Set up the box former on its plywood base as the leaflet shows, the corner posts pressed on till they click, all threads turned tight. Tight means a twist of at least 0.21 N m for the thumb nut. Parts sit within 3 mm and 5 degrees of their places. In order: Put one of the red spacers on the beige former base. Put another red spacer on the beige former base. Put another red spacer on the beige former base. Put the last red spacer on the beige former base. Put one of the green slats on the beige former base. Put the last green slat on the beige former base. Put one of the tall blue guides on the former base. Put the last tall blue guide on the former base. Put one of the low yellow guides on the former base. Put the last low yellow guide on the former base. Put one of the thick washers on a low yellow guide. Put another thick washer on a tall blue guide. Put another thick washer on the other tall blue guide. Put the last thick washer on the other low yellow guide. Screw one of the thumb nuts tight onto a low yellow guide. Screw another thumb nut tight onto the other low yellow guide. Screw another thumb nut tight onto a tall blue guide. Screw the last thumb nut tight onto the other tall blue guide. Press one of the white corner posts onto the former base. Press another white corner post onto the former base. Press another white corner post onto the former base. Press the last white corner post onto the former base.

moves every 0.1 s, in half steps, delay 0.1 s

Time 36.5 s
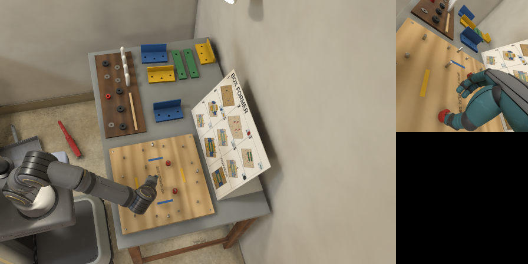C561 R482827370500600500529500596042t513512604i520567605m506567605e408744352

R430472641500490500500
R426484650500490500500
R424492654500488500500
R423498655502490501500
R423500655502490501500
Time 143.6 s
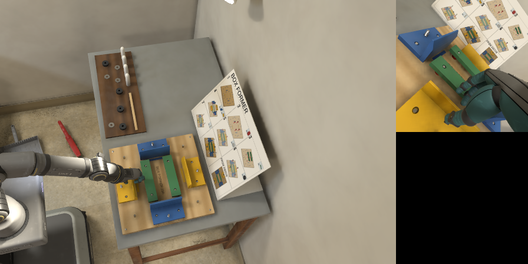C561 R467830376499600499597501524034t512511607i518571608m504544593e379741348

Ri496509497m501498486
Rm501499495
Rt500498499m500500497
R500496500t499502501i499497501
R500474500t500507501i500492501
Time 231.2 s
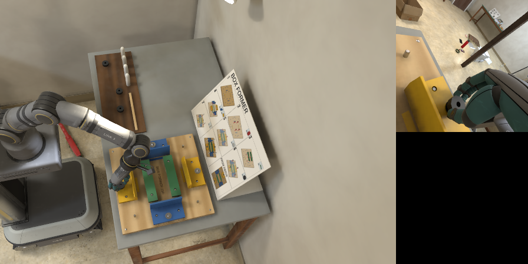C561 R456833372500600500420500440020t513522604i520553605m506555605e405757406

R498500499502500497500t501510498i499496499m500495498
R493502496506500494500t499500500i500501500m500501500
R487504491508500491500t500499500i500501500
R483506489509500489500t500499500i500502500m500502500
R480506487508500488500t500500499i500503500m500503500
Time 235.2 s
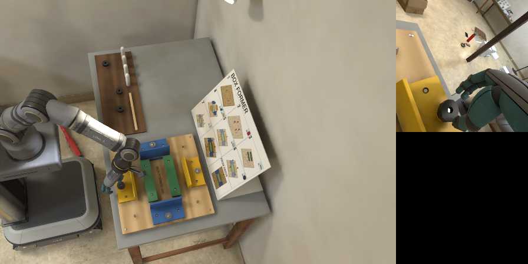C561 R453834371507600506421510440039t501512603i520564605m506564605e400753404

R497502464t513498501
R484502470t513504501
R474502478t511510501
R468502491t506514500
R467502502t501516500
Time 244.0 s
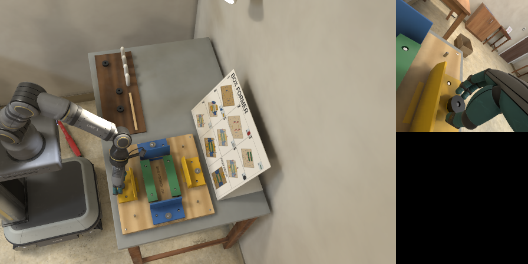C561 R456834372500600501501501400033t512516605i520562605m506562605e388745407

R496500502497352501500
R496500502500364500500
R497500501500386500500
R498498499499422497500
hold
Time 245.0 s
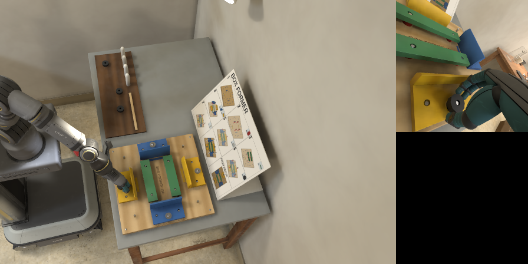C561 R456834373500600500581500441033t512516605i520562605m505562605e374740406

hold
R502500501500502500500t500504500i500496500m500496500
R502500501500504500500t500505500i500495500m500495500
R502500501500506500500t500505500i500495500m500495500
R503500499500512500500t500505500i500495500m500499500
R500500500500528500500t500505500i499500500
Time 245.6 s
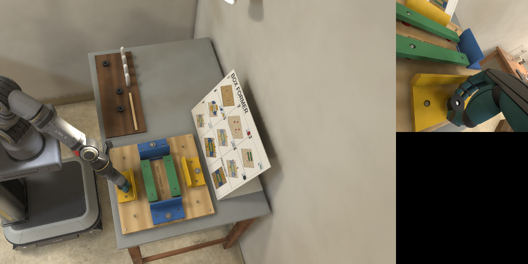C561 R456834373500600500580500440025t512521605i520559606m506559606e374740407

R500500500500552500500t501505499i499497499m500496499
R502500501500590500500t502515496i499492498m499491497e535510502
R503500499500622500500t504524491i498486496m499486495
R504498501500648500500t504526489i498485495m499486494
R503498499500660500500t506527489i498485495m500486494
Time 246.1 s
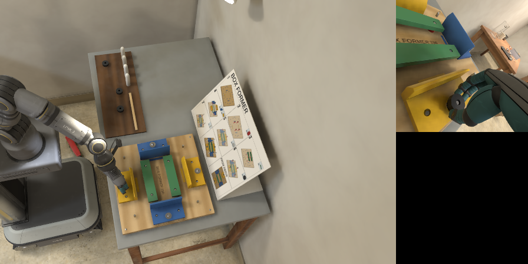C561 R456834373500600501544501410020t510523604i520557605m505556605e381742407

R503498499503664499500t508527489i498486496m500487495
R500498500507666500500i498488496
R498498499513666494500t513528489
R497498501517664489500
R496498502515646488500t517527489m498485494e552550465
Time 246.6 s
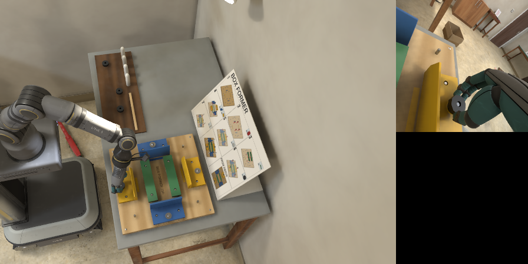C561 R456834372504600504443505418018t503524603i521553604m506557605e399752405

R498498503511620491500t519528489i497490497
R498498503506580494500t521527489
R499498504505546496500t523528489
hold
Rt524527488i495487495
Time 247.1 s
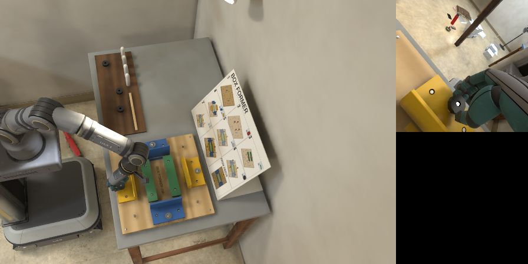C561 R456835372511599503406512467016t501526602i523554605m504556605e404757401

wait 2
R500496500t515520493i496488496m500489496
R500494500t507507499i498496499m500496499
Rt500499500i500501500m500501500
Rt501498500i500502500m500501500
R501492503t502498500i500503500m500501500
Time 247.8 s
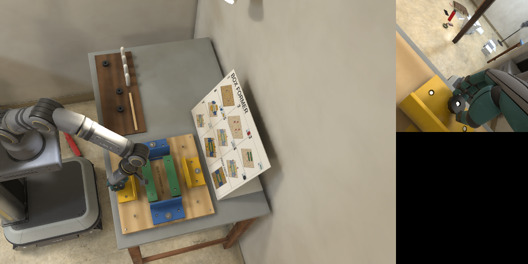C561 R456834372512599504405513470018t499525602i523555605m504558606e404757401

R501488503t502498500i500502500m500501499
R500474500t503493501i499505500m500505500
R500458500t507491502i498507500m500507500
R500444500t509493502i497507500m501505500
R500440500t508497501i497502500m501501500
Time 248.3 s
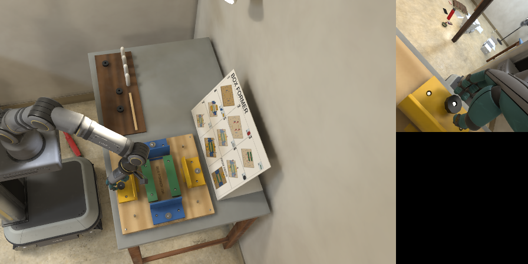C561 R456830373513599504405513471033t504518604i522563605m504564605e402756401

R500454500t506499500i498499500m501498500
R500472500
Rt502500500
hold
hold
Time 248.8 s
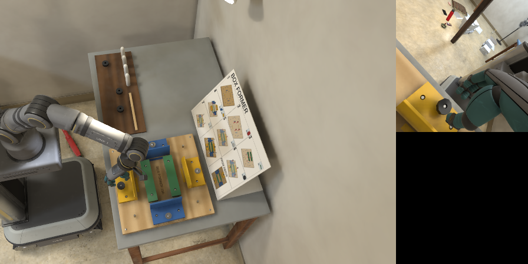C561 R456823373513599504405513471034t512516604i520563605m505563605e401755401

hold
R497486515499492502500t501494500i500506500m500506500
R492472533499484502500t501490500i500510500m500510500
R486468568499466502500
R478472598499452502500t500494500
R472482628498438503500
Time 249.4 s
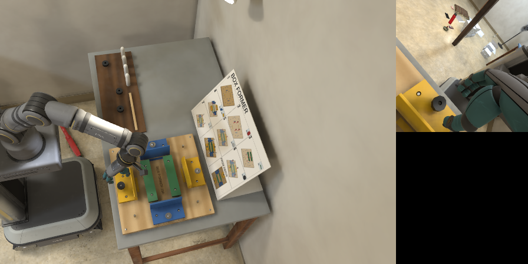C561 R455820376512599505407513465050t513509604i520571605m506571605e399753403

R467488646498428503500
R465494657498422503500
R464498661498420503500
R463500660498420503500
R464502661498420503500
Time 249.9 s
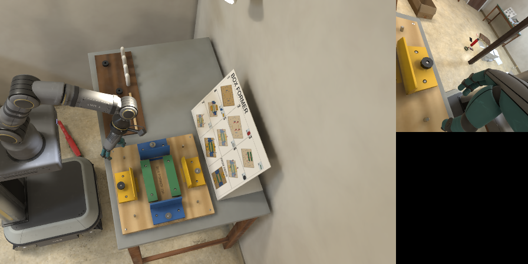C561 R450818403508599507432511427054t513506604i520573605m506572605e388744413

R464504661498420503500
R463506663496420502500
R461508662496420502500e488498528
R463510663497420501500
R464510661497420501500
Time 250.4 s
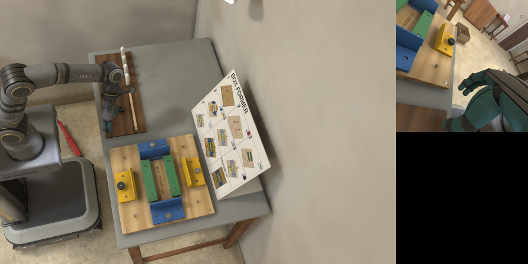C561 R442819437501600507483507402054t513506604i520573605m505572605e381742421

R463512663497420501500
R463512663497420501500
R461512662497422498500
R463514660497420498500
R461516662497420498500
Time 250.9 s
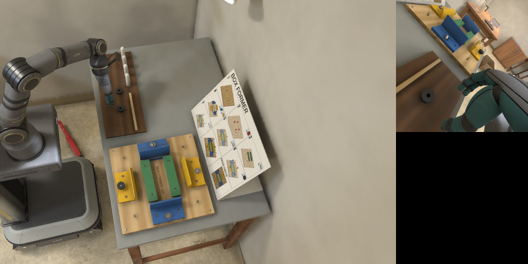C561 R436821465498600504530505405054t513506604i520573605m505572605e383744428

R463518663498420499500
R463520663498420499500
R464522659499422497500
R464526654499424497500e516546566
R467528639501430496500
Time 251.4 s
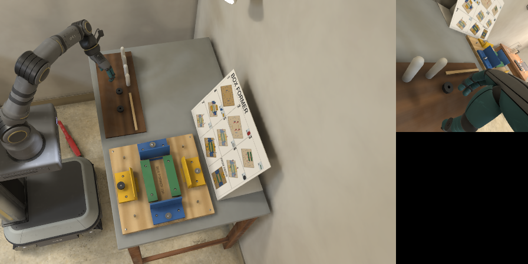C561 R429825496498600501574502433054t513506604i520573605m505572605e387750440

R471532623501440496500
R479536592502454497500
R485540565501466498500
R494530537
hold
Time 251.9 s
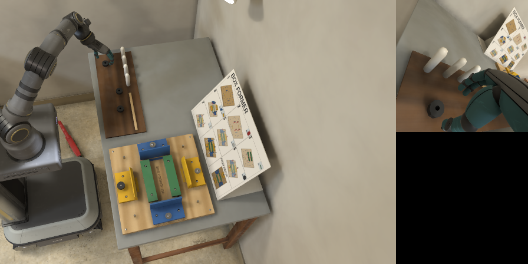C561 R423832519500600499594500466054t513506604i520573605m505572605e389759452

R501508506
hold
R501500498
hold
hold
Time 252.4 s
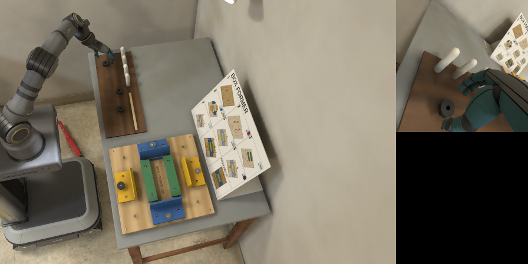C561 R423833521500600500595500469054t513506604i520573605m505572605e389760452

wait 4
R501514498t500507500i500494500m500494500
R501530498t500512500i500488500m500489500
R500542500t500513500i500488500m500488500
R500540500t500511500i500488500m500488500
R499530497t500501500i500499500m500499500
Rt500507499i500496500m500496499
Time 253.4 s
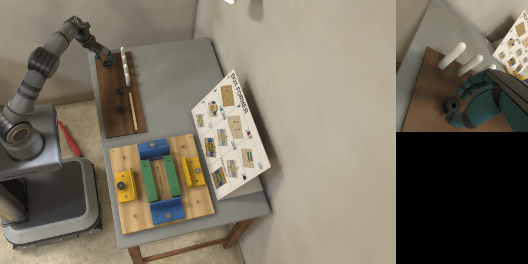C561 R423838521500600500595500469029t513518604i520560605m505560606e389762454

Rt500499500i500499500m500499500
Rt500506499i500495499m500494499
Rt501512497i499493498m500492497
Rt502518495i499492498m499491497
hold
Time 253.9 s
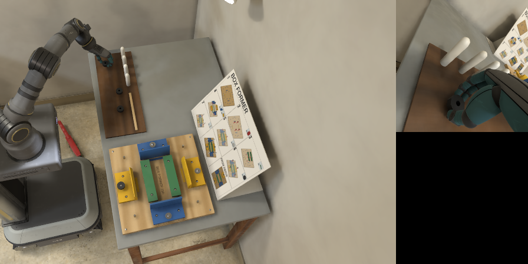C561 R423840520500600500595500469023t513521604i520556605m506557605e390762454

Rt501517495i499492498m499491497
hold
hold
R501474498
R505450496500498500500
R516422479500492500500
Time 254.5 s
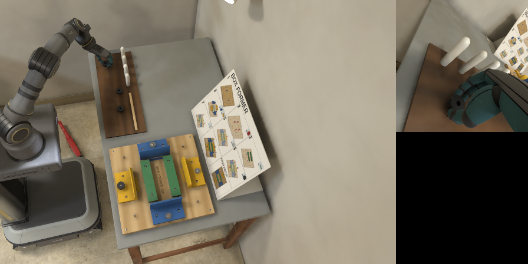C561 R423839521500600500595500469021t513522604i520556605m505556605e389761454

R532410459500484500500e496446437
R554412430500474500500e493432409
R571420408500464500500
R586432389500456500500
R593444379500452500500
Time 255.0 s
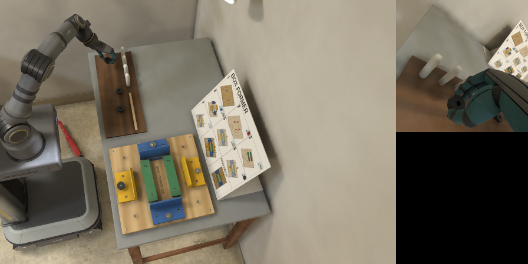C561 R431824511500600500598500483021t513522604i520556605m505556605e387749438

R596454374500452500500
R598460371498452499500
R596468374498452499500
R592474381498454499500
R587480388500456500500
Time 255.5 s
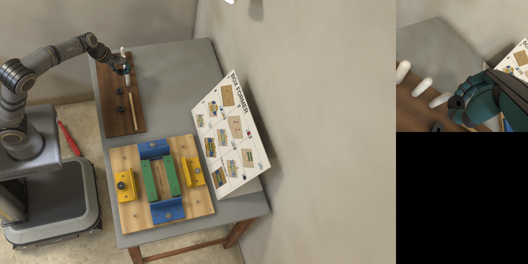C561 R448816488499600500599501514021t513522604i520556605m505556605e378741421

R584484393500458500500
R581490397501460498500
R578498401499462497500e529510445
R575510406499464497500e544518438
R568522413501466498500
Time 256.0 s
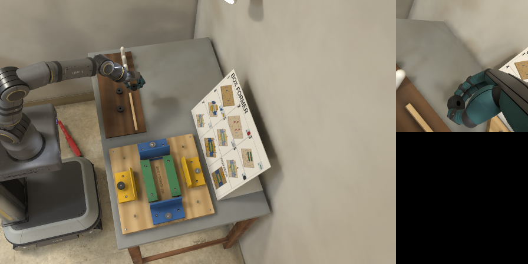C561 R462814470499600500593501538021t513522604i520556605m505556605e379741414

R553536432500474500500
R536544454500482500500
R518538476t500517495
hold
hold
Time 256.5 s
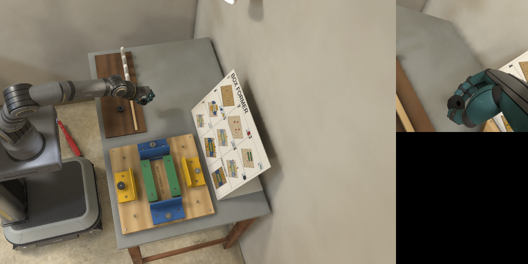C561 R472820457500600500585500553021t513522604i520556605m505556605e388745404

hold
hold
hold
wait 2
B504493500
B510482499
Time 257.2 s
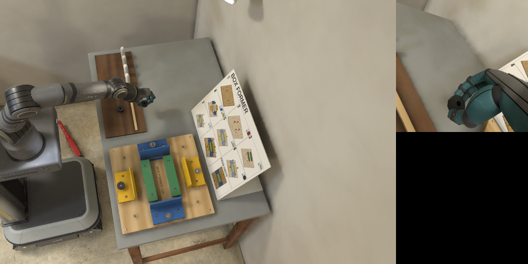C561 R472821457500600500585500553021t512522604i520556605m505556605e389745404

B517468499
B523456499
B528448499
B530445498
B529445498
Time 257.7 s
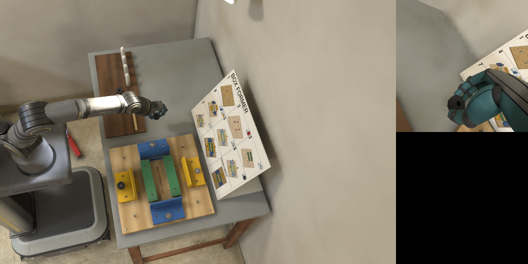C561 R487821440500600500585500553021t512522604i520556605m505556605e401745390

B527449498
B523457498
B517469499
B510482500
hold
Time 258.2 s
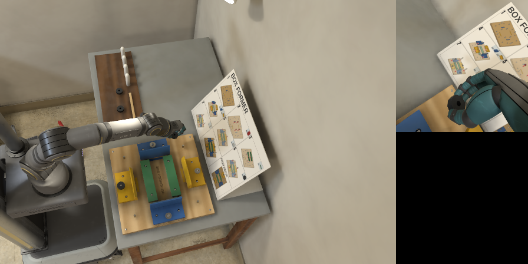C561 R505821421500600500585500552021t512522604i520556605m505556605e420745369

hold
hold
hold
hold
R513490484500494500500
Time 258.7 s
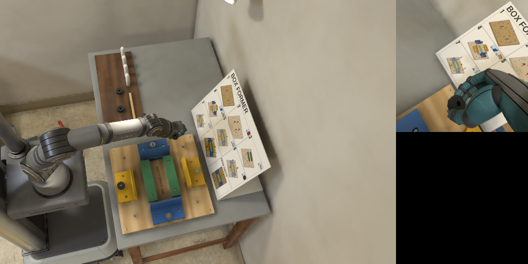C561 R505821421500600500585500552021t512522604i520556605m505556605e421745369

R527482467500486500500
R550484440500474500500
R567492417500464500500
R584506395500456500500
R594518385502452501500
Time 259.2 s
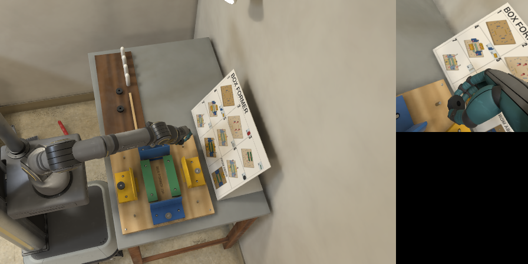C561 R512819413500600499578501563021t512522604i520556605m505556605e425749363

R591528385502454501500
R582536396501458498500
R559544422501468498500
R538548446501478498500
R521538473500488500500
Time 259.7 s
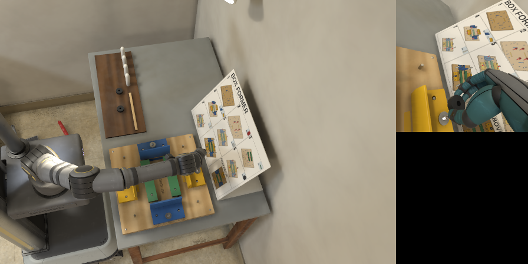C561 R528826393500600500556500583021t512522604i520556605m505556605e440771350

R509524487
hold
R501502498498500499500
hold
hold
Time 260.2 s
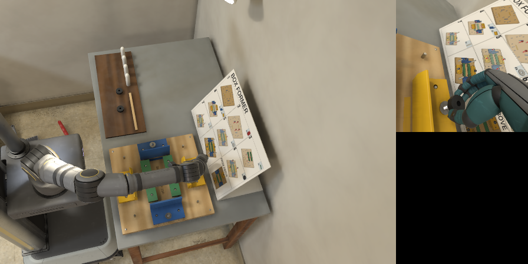C561 R529829391500600500554500584021t512522604i520556605m505556605e442774350

R499506502
R498512503
R499514502
R499514502t502517495i498492498m501490496
R500514500
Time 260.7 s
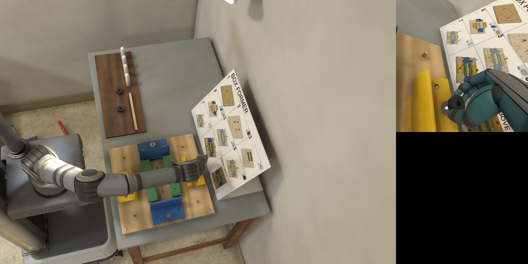C561 R529830392500600500555500584021t512522604i520556605m505556605e442774350

R500516500
R500514500
R500512500
Rt502516495m499491497
hold
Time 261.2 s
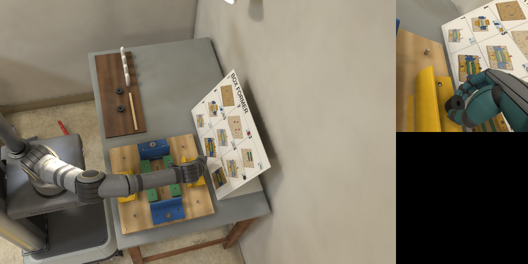C561 R529833392500600500554500584022t512522604i519556605m506556605e442775349

hold
R500500500500518500500t502523492i499489497m499487495
R500500500500540500500t503525490i499488496m499486494
R502502501499582502500t503527490i499487496m499485494
R501504503499618502500i498487496
R501506503499642502500
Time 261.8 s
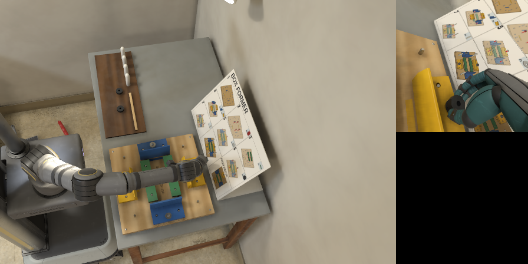C561 R529833392499600499573501569020t512522604i520554605m505556605e438766353

R500504500501652498500
R499502497502656497500e473438677
R501500496501658496500
R502498497498662496500
R502498497495666497500
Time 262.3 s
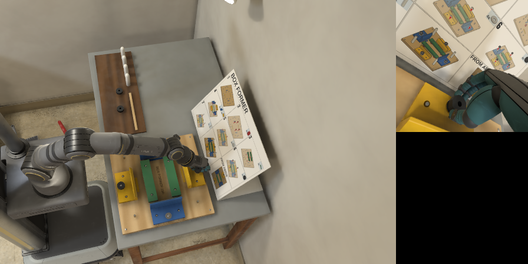C561 R529833392498600501597503478020t511523604i520555605m505556605e434754383

R501500498495664497500
R501500498495662497500
R500500500497634498500
R499500502496588499500
hold
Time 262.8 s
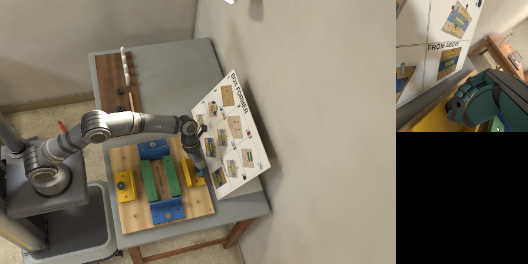C561 R529833392500600501533501406020t511521604i519554605m505555605e444771397

hold
R499500502499506502500
hold
R499500502t503527490
hold
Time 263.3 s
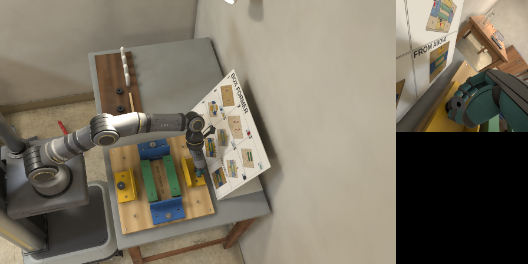C561 R529833392500600500521500402020t511522604i519554605m505555605e446774398

Rt501514496i499494498m500493497
Rt501500500i500499500m500499500
R498500499t500499500i500501500m500501500
Rt500498500i500501500m500501500
Rt500498500i500501500m500501500
Rt500497500i500502500m500502500
Rt501494500i500507500m500507500
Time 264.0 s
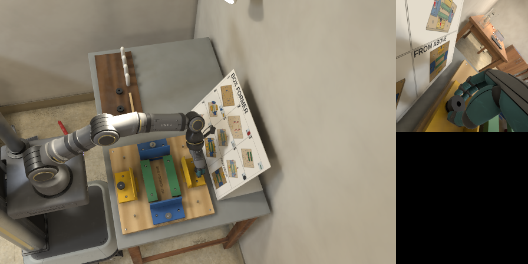C561 R529833392500600500521500402026t511519604i520557605m505558606e446774398

Rt501496500i500508500
Ri500505500m500504500
hold
R501500496t501500500
R501500488
R502500482
